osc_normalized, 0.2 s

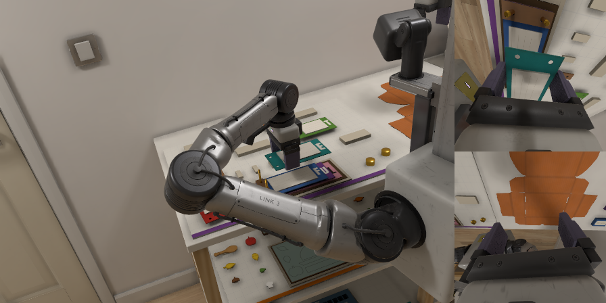R 402 -372 273, 0 0 -100, 0 -100 0, 94. L 357 210 96, 0 -1 -100, 98 -21 0, 79. Base. Camera -381 684 684, 78 -33 -53, -48 -86 -16

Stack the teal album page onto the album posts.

[0.000, 0.000, 0.000, 0.000, 0.000, 0.000, -1.00, -0.041, 0.176, -0.003, 0.000, 0.000, 0.000, -0.52, 0.000, 0.000, 0.000]
